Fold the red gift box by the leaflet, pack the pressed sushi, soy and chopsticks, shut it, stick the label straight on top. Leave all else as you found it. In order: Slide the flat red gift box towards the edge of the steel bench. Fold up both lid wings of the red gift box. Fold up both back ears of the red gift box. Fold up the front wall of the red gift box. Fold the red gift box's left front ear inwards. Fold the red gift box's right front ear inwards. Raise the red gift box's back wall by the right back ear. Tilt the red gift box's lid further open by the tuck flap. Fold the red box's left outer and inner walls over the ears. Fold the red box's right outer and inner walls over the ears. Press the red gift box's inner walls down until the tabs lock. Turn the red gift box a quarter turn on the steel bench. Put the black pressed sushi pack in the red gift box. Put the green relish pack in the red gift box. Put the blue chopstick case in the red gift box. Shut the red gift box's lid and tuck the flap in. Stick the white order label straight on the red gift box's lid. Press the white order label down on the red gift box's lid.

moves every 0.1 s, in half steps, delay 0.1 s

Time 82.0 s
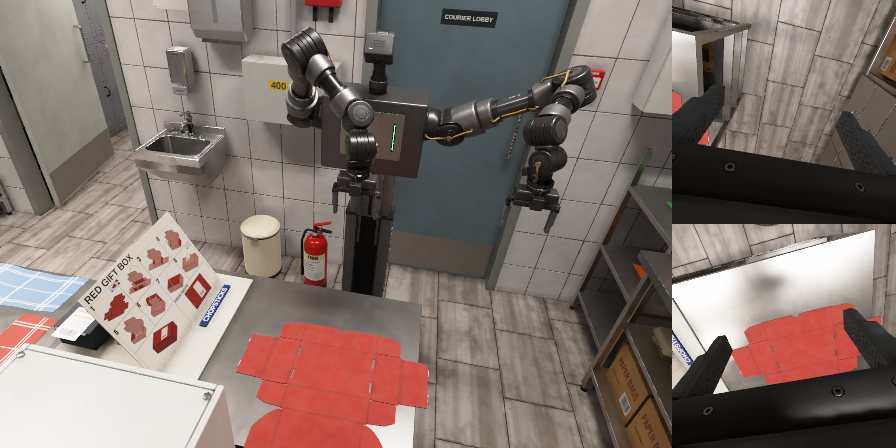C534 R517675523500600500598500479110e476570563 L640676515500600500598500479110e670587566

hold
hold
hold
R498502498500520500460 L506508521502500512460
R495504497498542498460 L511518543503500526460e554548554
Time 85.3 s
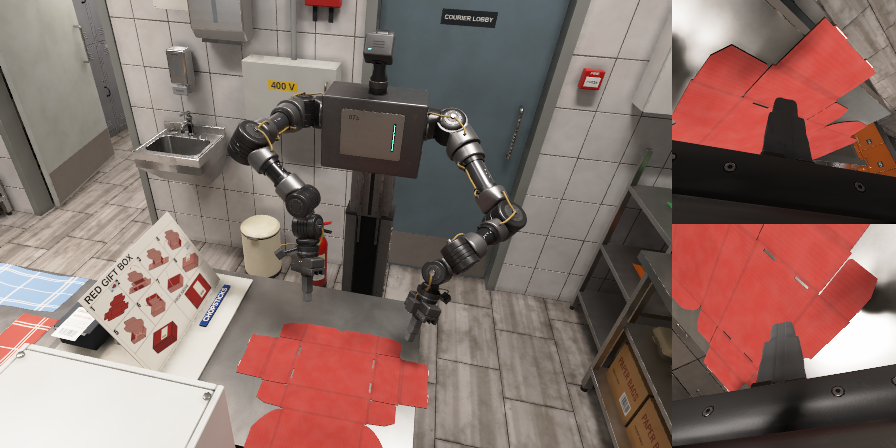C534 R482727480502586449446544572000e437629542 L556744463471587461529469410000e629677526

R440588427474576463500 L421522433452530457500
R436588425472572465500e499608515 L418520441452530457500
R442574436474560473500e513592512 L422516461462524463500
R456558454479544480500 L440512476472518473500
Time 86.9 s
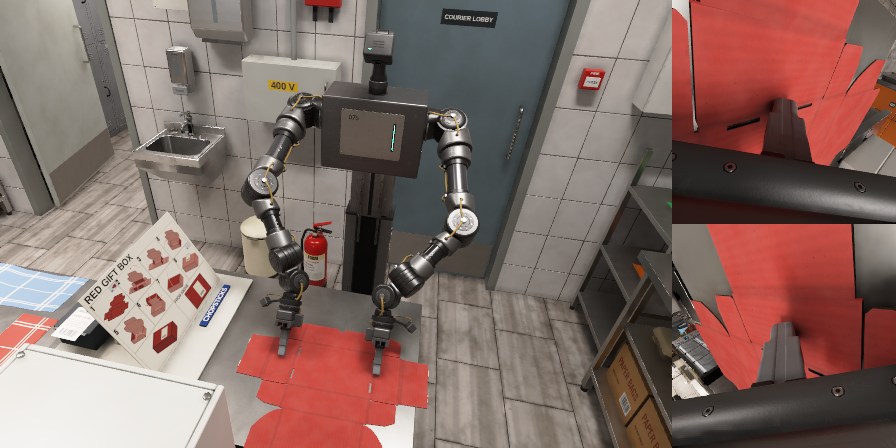C534 R466760461488573432513569572000e442669547 L535760448488573433488432428000e597683522

R504508540e478494504 L504508538
R506510558e469490506 L505508556
R508510568 L508510568502502498500
R509510574 L509510572
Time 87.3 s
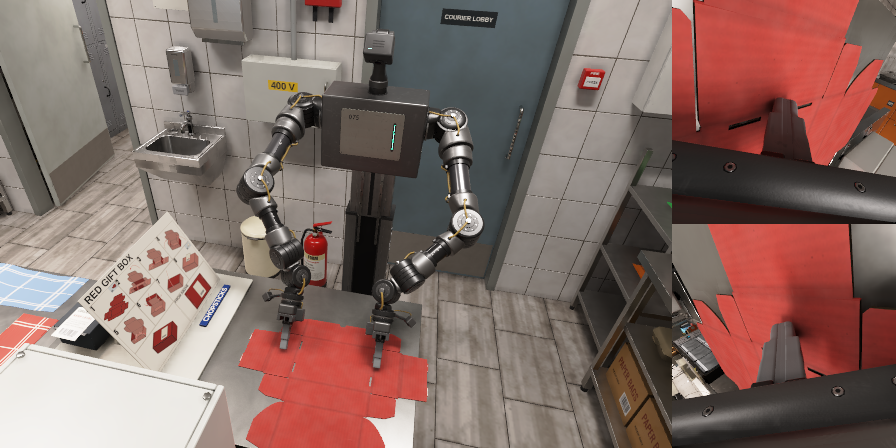C534 R467760468488572431513570571000e439667547 L535760454488572432488431429000e601684523

R509510576 L509510572
R509510574504502499500 L508510570504502499500
R507510572 L508510570
R507510574e476504513 L508510570
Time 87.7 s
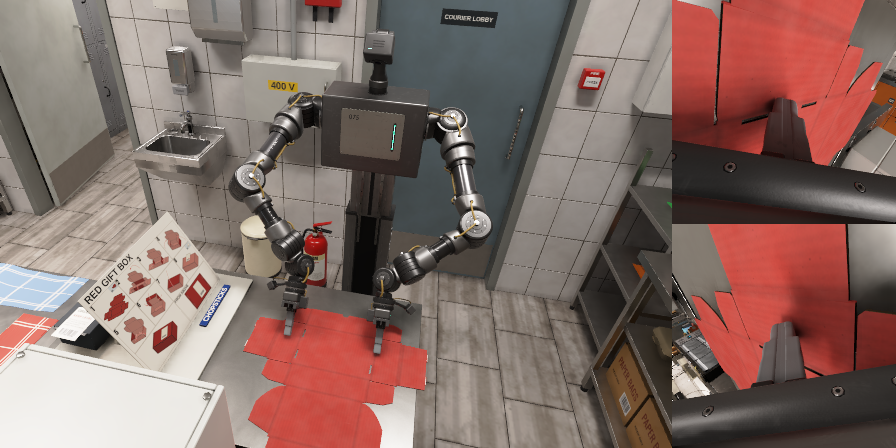C534 R469760481487571431514570570000e432667550 L537760467487572432487430429000e608686525

R508510576e478504513 L509510572
R508510576e480506512 L509510572
R507510574e480510514 L509510572504502499500e523510512
R507510574e483512516 L508510570e520508510
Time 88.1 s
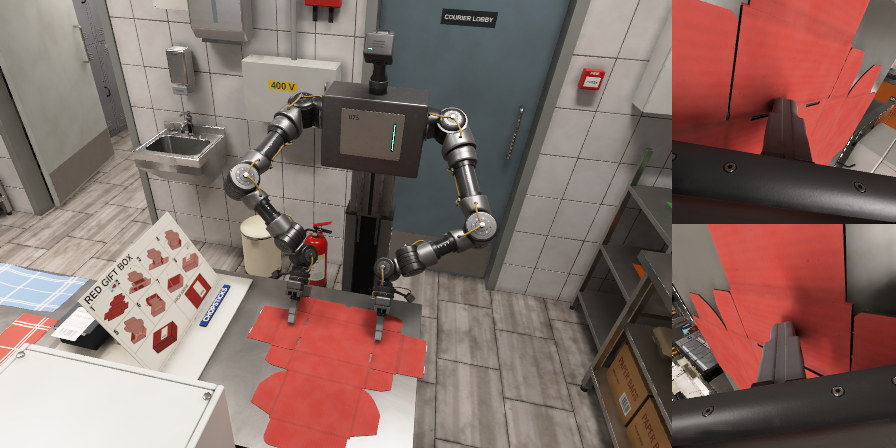C534 R470760494487572431514570570000e427667553 L538760480487572432487431429000e614688528

R507510574e483516518 L510510569
R508510576e485516517 L511510571
R507510574506502499500e487520517 L511510573
R507510572e488522519 L510510569
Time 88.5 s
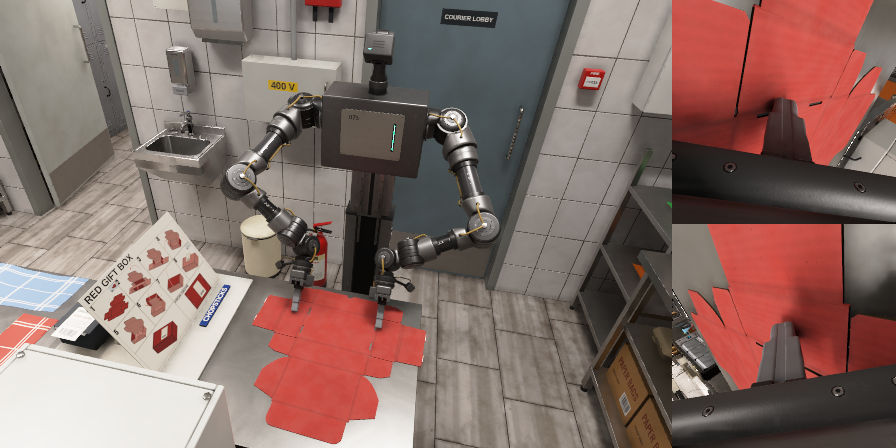C534 R472760507487572431514570570000e424669555 L540760492487572432487431429000e617689529

R505510556 L507510552504502499500
R504508538 L505508536
R500502518 L504502518
R496492503 L503492504
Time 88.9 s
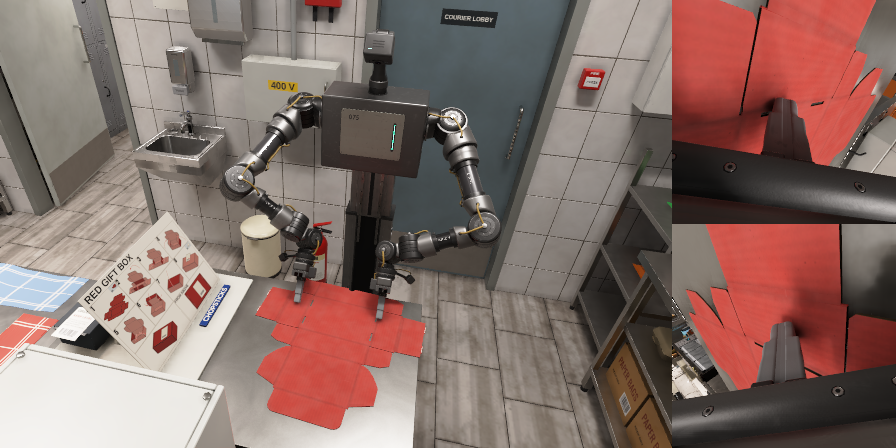C534 R473760516487572432515569571000e422672558 L541760501486572432486431429000e619689530

R486472470502500502500 L503472467
R476454433 L506454429
R466456405e489454486 L510458400
R462470394e498452480 L511470385
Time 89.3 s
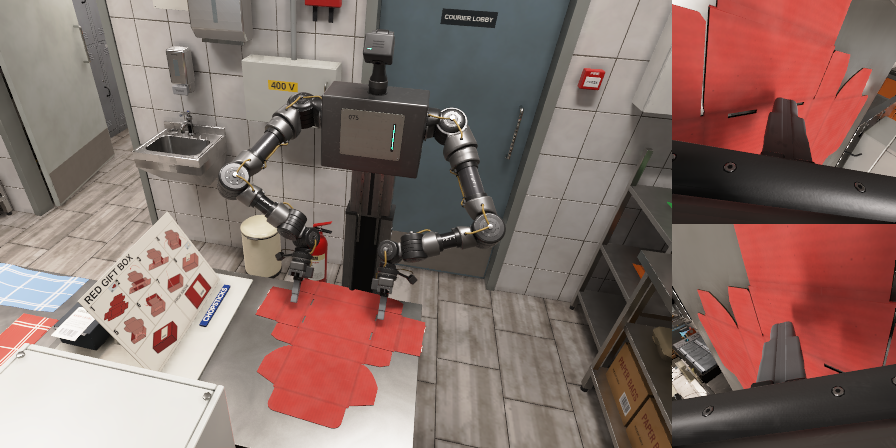C534 R470755509486573433515568571000e419671559 L541755493486573433486432428000e622692532

R460482388e504458479 L510482380
R458488388e512468479 L509486378
R459488390e516476480 L510488381
R461490390e526482478 L511488383
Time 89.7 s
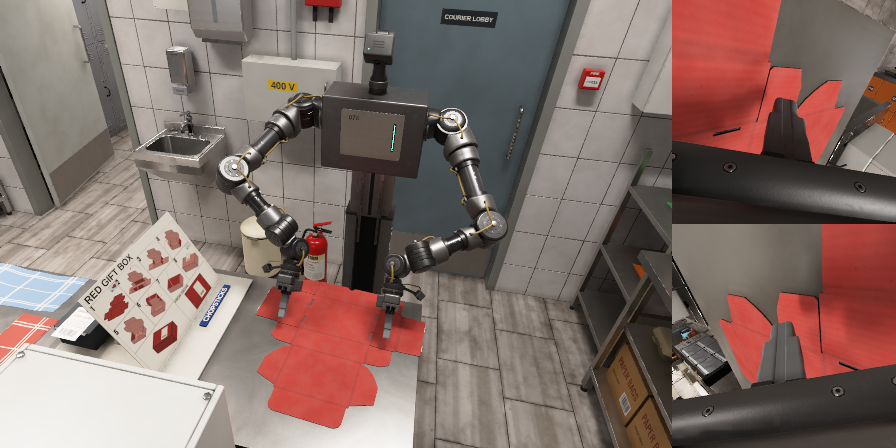C534 R462751487486573433514568572000e420663555 L543751470486573434486432428000e620688529

R461490390e534490477 L511490383
R460494388e544498475 L510494381
R458496388e552506475 L512496379
R462496396e560512475 L509494388
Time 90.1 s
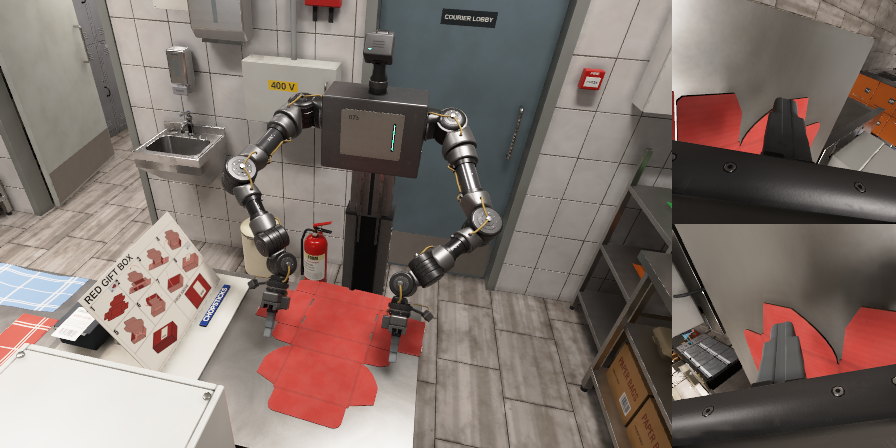C534 R454750466486573433514568572000e426661551 L545750447486574434486432428000e613682524

R476496432 L505494425
R490500473
R500500498 L500498498
hold
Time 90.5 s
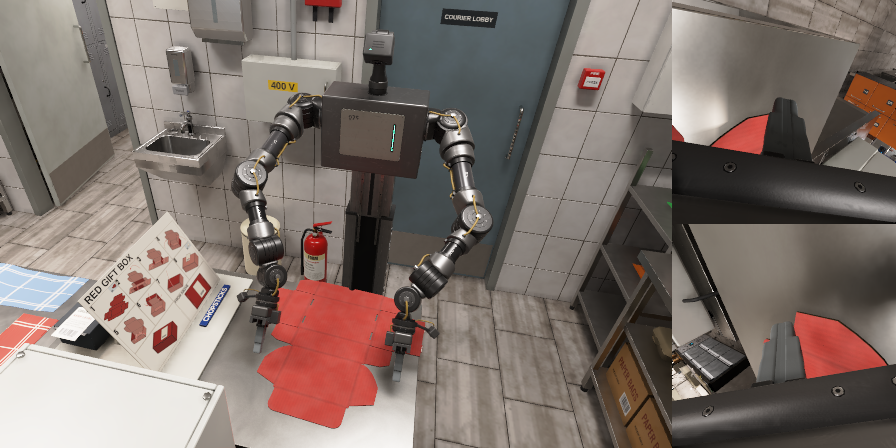C534 R450749454486573433515568572000e435662547 L546750435486574434486432428000e604678520

hold
R521510522500502500500 L488514529500502500500
R540520545500504500500 L478526560500504500500
R554524562500504500500 L470534584500506498500
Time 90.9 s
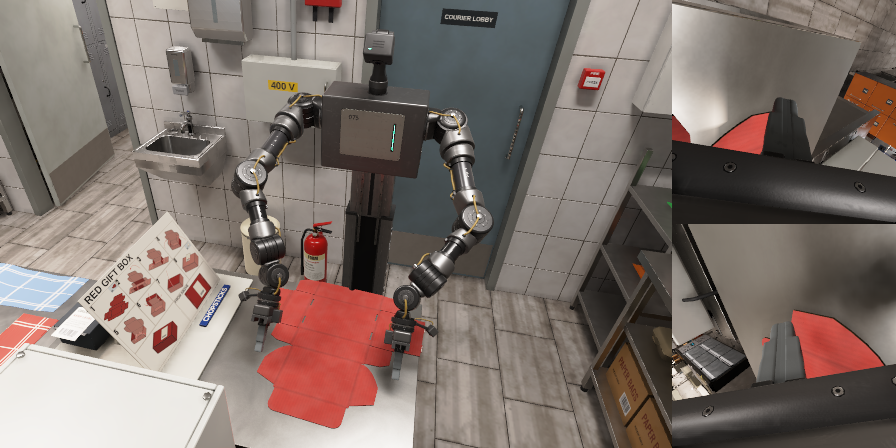C534 R452750456486573433515568572000e434662547 L545751438486573434485432428000e605679521

R554522562500506500500 L469528586498508498500
R556522562e503514504 L469530586498508500500
R553524560500506500500e509516502 L471532577500508500500e513522516
R553524559500506500500 L480534551e502516510
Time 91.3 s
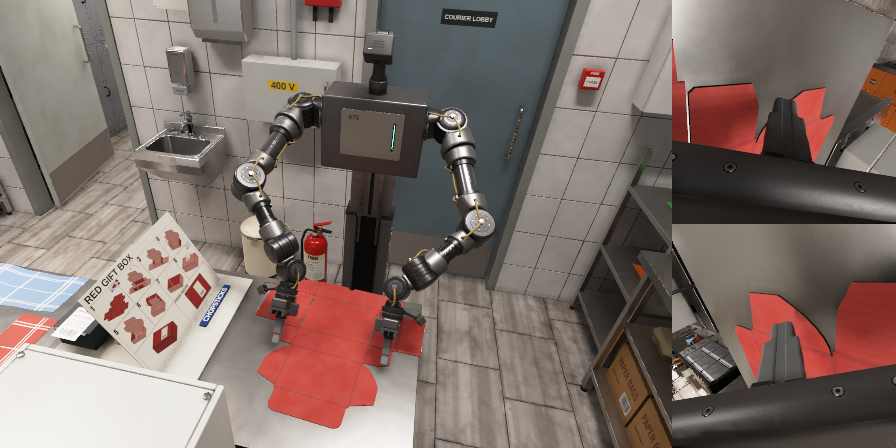C534 R463755468484573434517568571000e433665549 L539756454483573434481431430000e609685525

R550526555 L490528522500502500500e495510505
R532528538 L499518504
R514526518500502500500
R503518504500500500500 L502506502
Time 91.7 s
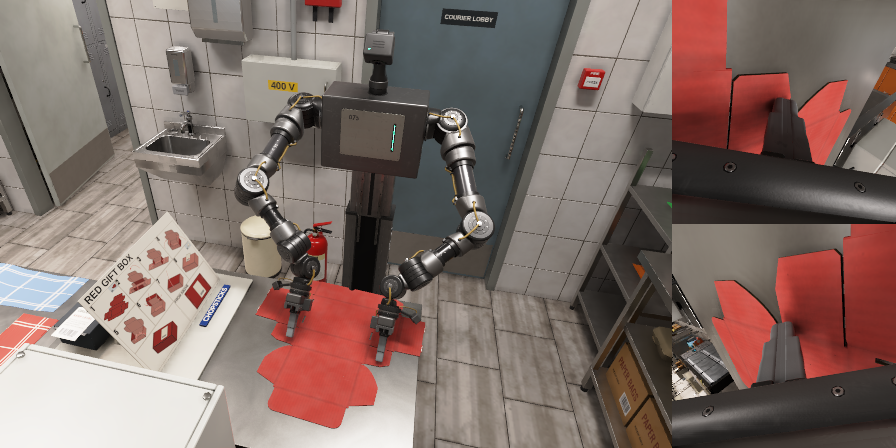C534 R471759477482573434519568570000e435669550 L538760459482573434481431430000e610687526

R504510499 L506506507502498500500
R508506500502494500500 L511506516502494500500
R513506503502492500500 L517508525502492500500
R517506505502490500500 L522508528502492500500
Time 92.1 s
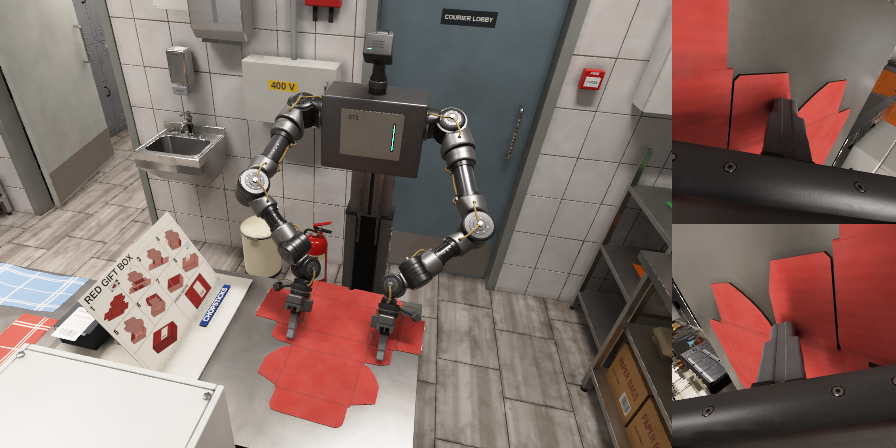C534 R471760478483573433518569570000e436671550 L538760460483572433483431430000e610687526

R519506504502490500500 L524508528502492500500
R517506503502490500500 L519508523504492499500
R513506501 L513506514
R508500500 L507500507
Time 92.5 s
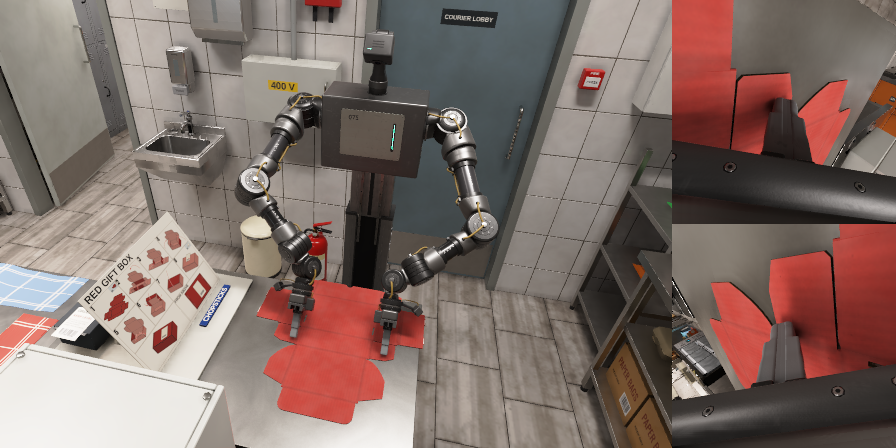C534 R474760478486572432514569571000e436670550 L542760465487572432486431429000e614689528

R502488498 L505488497502500498500
R486468482 L506464468
R464450465 L507444435
R446450448e480458494 L511446406
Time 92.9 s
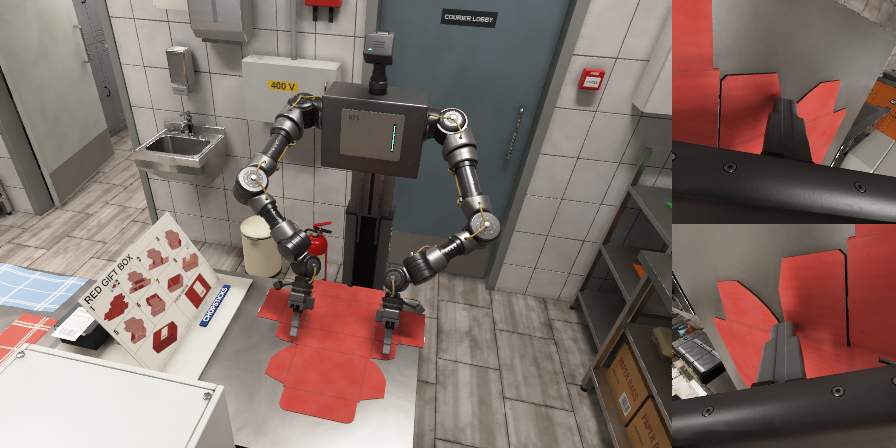C534 R473757477487573433514568572000e435668549 L543756462487573433486432428000e615688528

R437466440e489466494 L513464393
R433478432e497478495 L515480383
R433486430500502500500e505490495 L514488389500502500500
R433490432 L511492426
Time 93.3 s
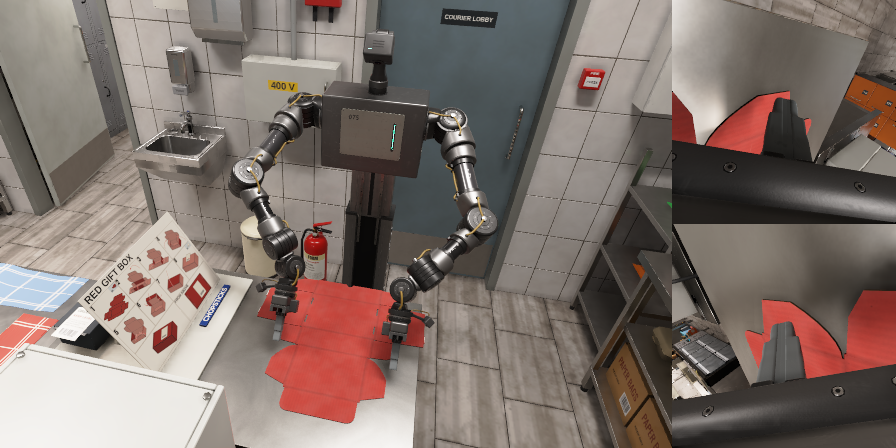C534 R462751466487573433514568572000e432662548 L545750444487573433486432428000e609682523

R436492438
R457494460
hold
hold
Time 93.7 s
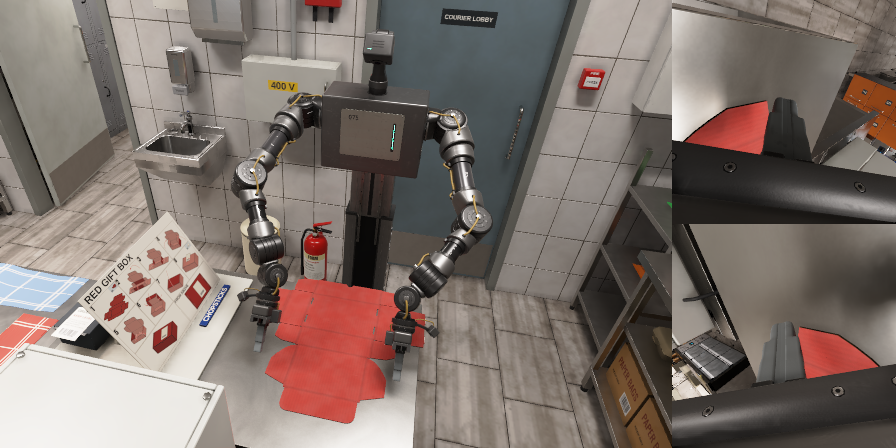C534 R450749454487573433514568572000e434662547 L546749435487573433485432428000e604679521

hold
hold
R504520499 L498520500
R508540498 L496538501
R512554498 L495554503
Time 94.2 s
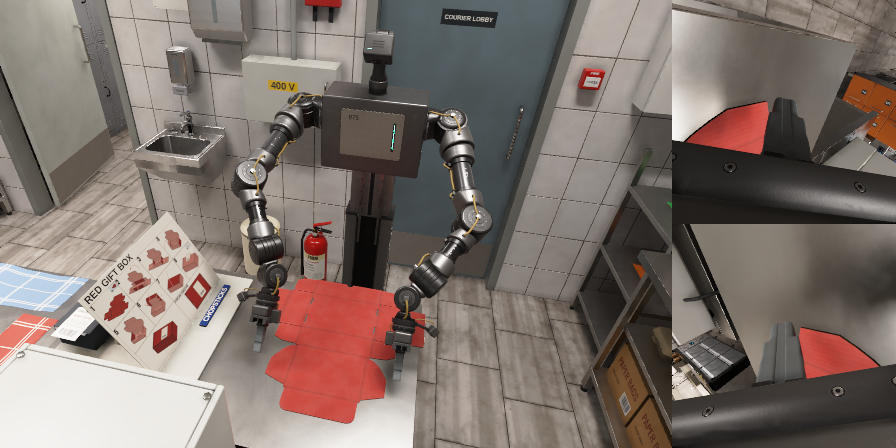C534 R450750454486573433514568571000e435663547 L546750435487573433485432428000e604679521

R509550496 L493550504
R508540498 L495540503500498500500
R508528498 L493528504
R506514501
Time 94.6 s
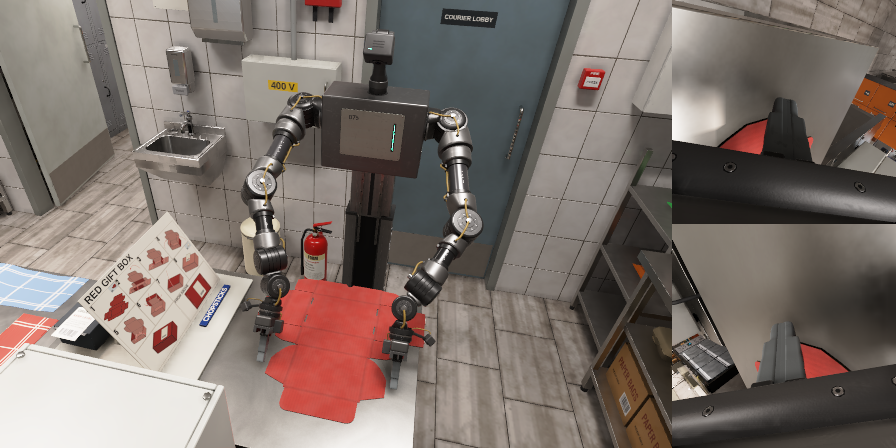C534 R452759454487573433514568572000e442671548 L545759435487573433485432428000e598683523

L496506503
hold
hold
L500504498
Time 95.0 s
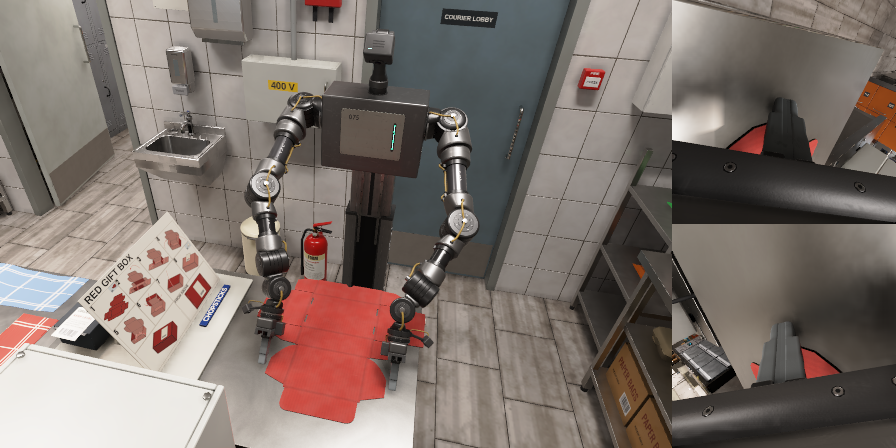C534 R453761454486573433514569571000e444672548 L545761436487573433486432428000e596684523

L500506498
L500508498
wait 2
R507502496 L492504500
R513502495 L486502501
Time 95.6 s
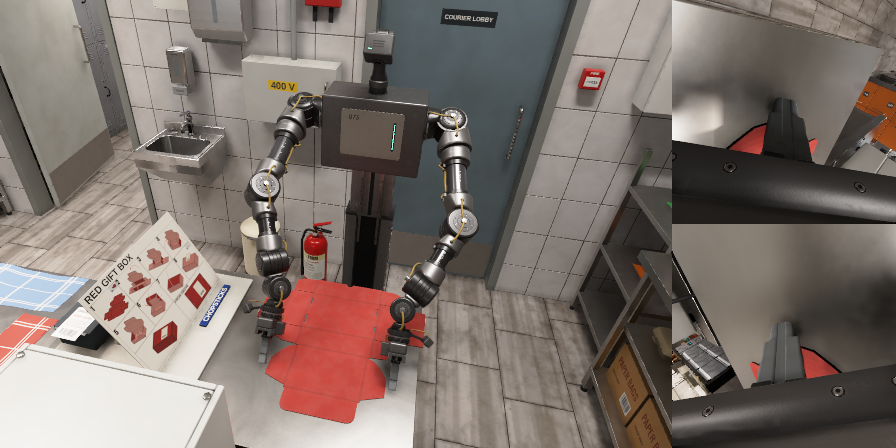C534 R453761454486573433514569571000e444673548 L545761436487573433486431429000e596684524

R517502494 L482500502
R511502496 L486500501
R505496497 L492496500
R504490497 L498490498
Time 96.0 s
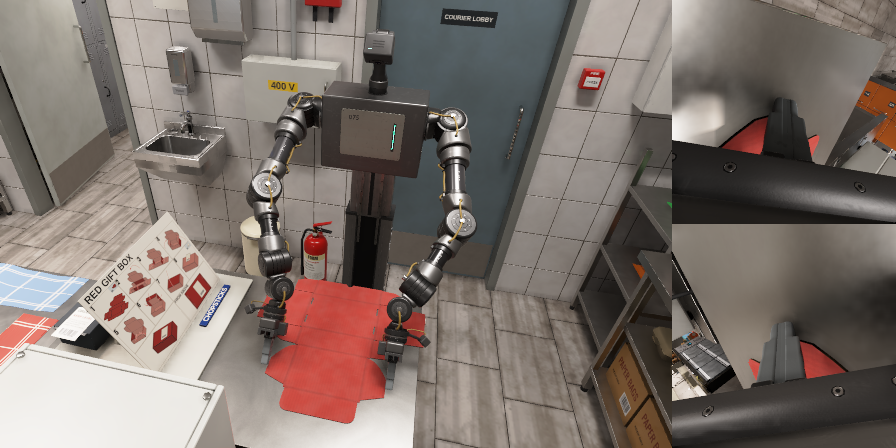C534 R455761453486573433514568571000e445673547 L542761436487573433486432428000e594684524

R505482497 L496482501
R508476498500498498500 L494476501
R512468498e488472492 L489468504
R516464497 L482464504
